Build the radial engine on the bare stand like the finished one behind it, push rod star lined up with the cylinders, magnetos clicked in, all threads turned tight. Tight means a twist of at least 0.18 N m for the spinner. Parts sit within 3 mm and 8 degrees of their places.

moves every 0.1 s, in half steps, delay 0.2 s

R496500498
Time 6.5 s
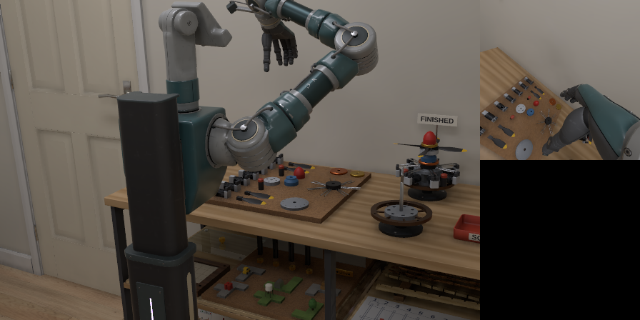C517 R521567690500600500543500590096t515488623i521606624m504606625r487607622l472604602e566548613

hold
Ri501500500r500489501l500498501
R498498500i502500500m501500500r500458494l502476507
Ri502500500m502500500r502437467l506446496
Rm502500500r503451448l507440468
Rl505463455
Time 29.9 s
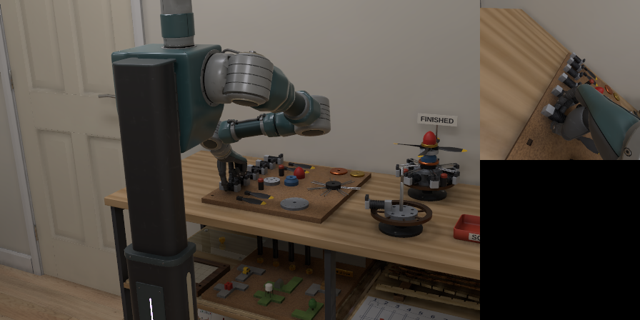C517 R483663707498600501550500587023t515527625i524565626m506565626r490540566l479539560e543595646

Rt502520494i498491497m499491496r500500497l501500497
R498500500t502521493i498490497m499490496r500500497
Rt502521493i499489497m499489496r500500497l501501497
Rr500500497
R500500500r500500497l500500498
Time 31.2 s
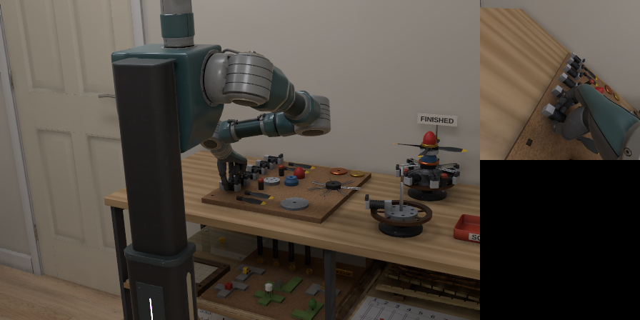C517 R483663707498600501550500587020t515529624i524564625m506564625r491541557l479541552e543595646

R544446473498474500500r500501499e572450471
R576454456498458500500e601442441
R599470441496446498500e619440409
R611482434496436498500e619434387
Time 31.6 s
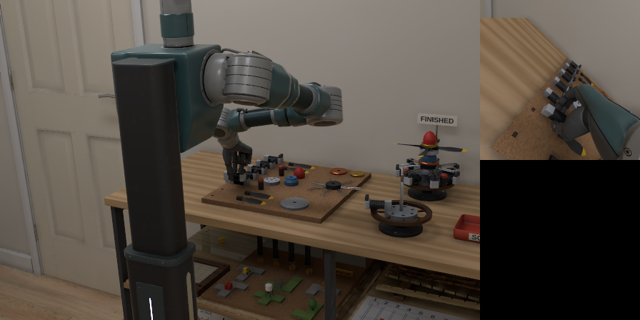C517 R490653704498600500538500592020t515529624i524564625m506564625r490542556l478541551e551589644

R611490434496428498500e606430374
R611492432494422498500e588418372
R599492439494428498500e560416396
R580494452498440498500e536426426
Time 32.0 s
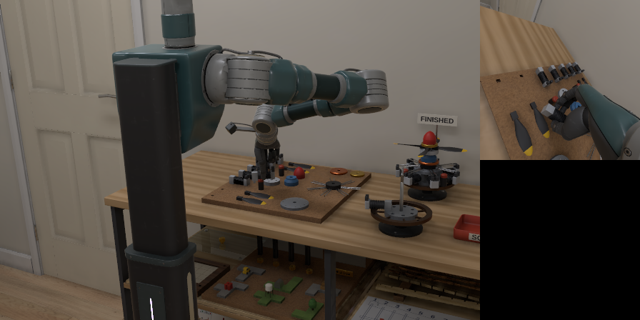C517 R513649690500600498492502600020t515529624i524564625m506564625r490542556l478541551e575576622

R565496463498450498500e519428457
R559496466498452498500
R555494468498458498500
R550494470500462496500
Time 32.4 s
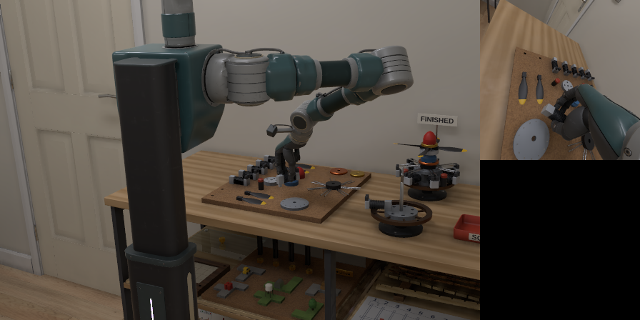C517 R528648681503600497456504590020t515529624i524564625m506564625r490542556l478541551e584560606

R546496471498464496500e509508461
R542498471498462498500e512538449
R549498466498458498500
R566496455498446498500
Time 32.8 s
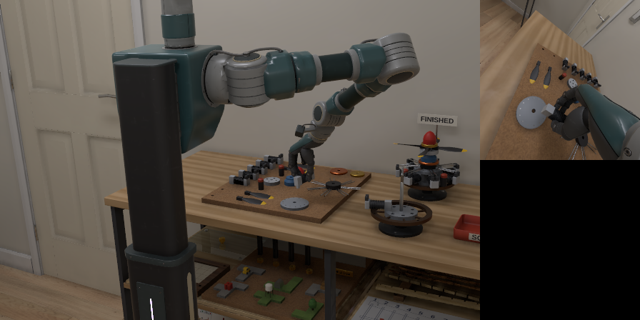C517 R540647675506600498431506572020t515529624i524564625m506564625r490542556l478541551e585553600

R582494446500434498500
R597492439500426498500e502536452
R605492434500422496500e500524468
R610492430500424496500e500510480
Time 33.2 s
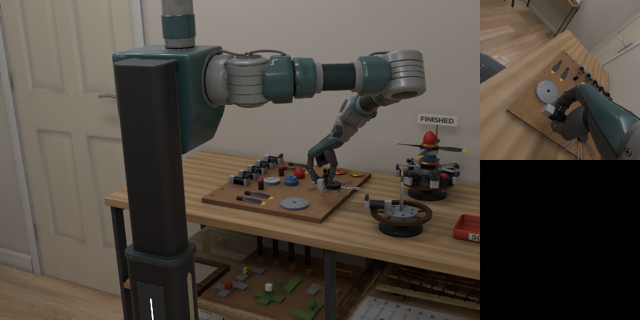C517 R555647666508600501409507540020t515529624i524564625m506564625r490542556l478541551e587560589

R609492432502428496500i498489496r500501500e501498492
R603496436500436496500
R595498443500446496500
R576504452500458496500
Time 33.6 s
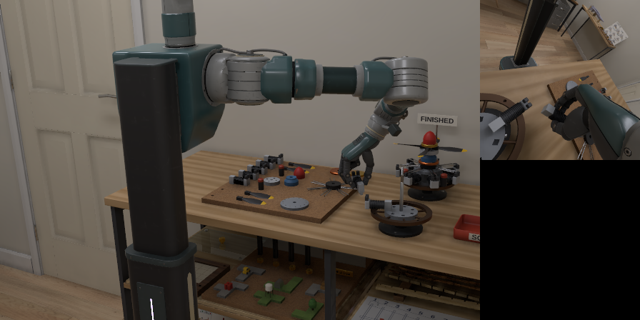C517 R578645653508599508401508490020t515529624i524564625m506564625r490543556l478541551e587563583

R559512462500470496500
R534518477498482498500
R515520489
R500514498
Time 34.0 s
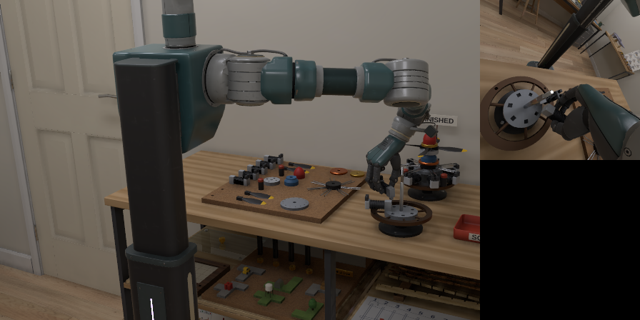C517 R593647644507599511407510464020t515529624i524564625m506564625r490543556l478541551e587564582

R498504500500500498500
hold
hold
hold
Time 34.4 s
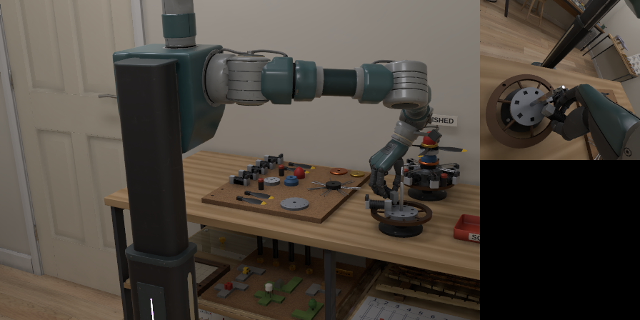C517 R594649644507599510408510463020t515529624i524564625m506564625r490543556l478541551e587565583

hold
R496500500
R494504502500498502500
R494508502
R496508502
R496508500502502500500
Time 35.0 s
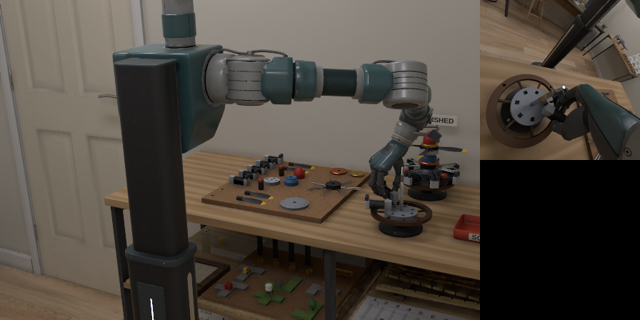C517 R594650644506599510408510462020t515529624i524564625m506564625r490543556l478541551e587565584

R496504498502508500500
R496502496500514500500
R496500496500516502500
R498500498498512506500
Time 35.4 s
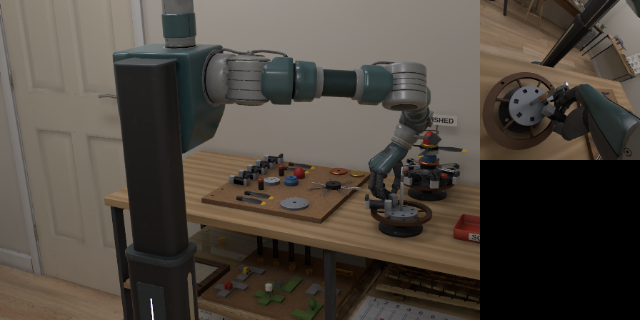C517 R594652644506599511407509464020t515529624i524564625m506564625r490543556l478541551e587566584

R500502500495500508500
R502504500493490510500
R502506500493486510500
R500508500493488508500
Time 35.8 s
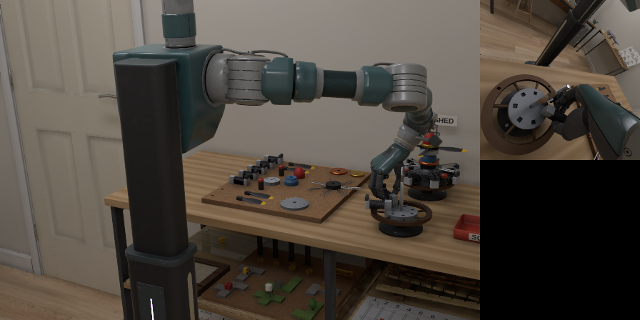C517 R594652644503600509405506470020t514529624i524563625m506564625r490543556l478541551e587567584

R498506502496494504500
R498504500
R498502498498500500500
hold
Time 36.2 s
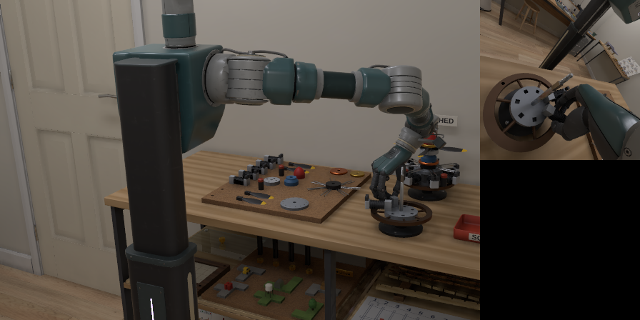C517 R594654644497600504407499463020t515529624i524564625m506564625r490543556l478541551e586569590

hold
R498498498t502518495i498491498m500492497
Rt501508498i499496499m500496499
Rt500499500i501500500m500501500
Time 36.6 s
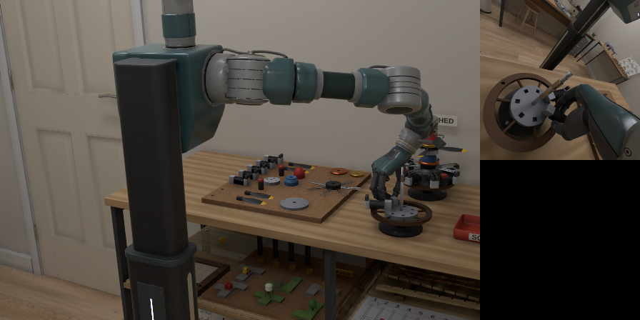C517 R594654644497600503407498463020t515529624i524564625m506564625r490543556l478541551e586569591

Rt500499500i501501500
Rt500499500i500502500m500502500
Rt500498500i500502500m500502500
Rt500496500i500504500m500505500
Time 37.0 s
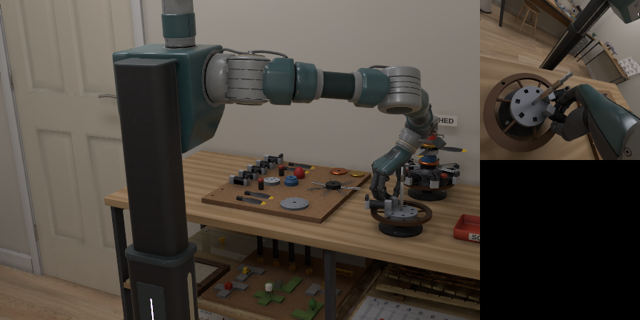C517 R595654644497600503407498463023t515527624i524565625m506565625r490543556l478541551e586569591

Rt500495500i500505500m500505500r500500503l500499504
R494496500m500504500r500498506l500499503
Rr500499504l501497504
Rr500497504l501498503
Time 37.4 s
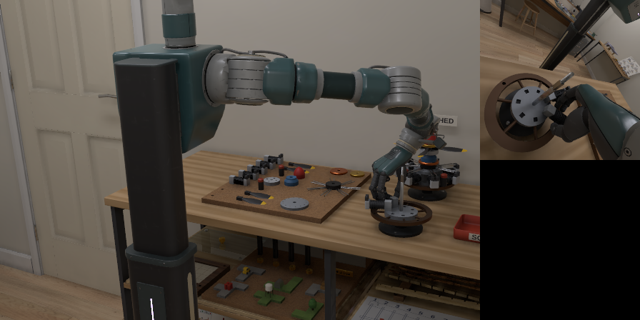C517 R595654644497600503407498463031t515523624i524569625m506570625r490543557l478541552e586569591

Rr500498504l501499503
hold
Rl500500502
Rt500495500i500506500m500505500r500501501
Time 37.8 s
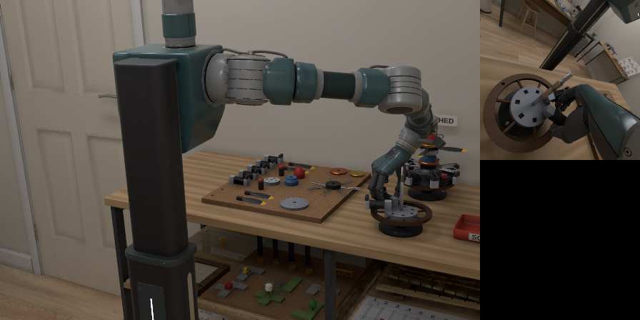C517 R594654644497600503407499463035t515522624i524571625m506572626r490540563l479538557e586569591

R496494498r500501501
R496488498m500504500l500501501
R498480500
R492464503500506500500
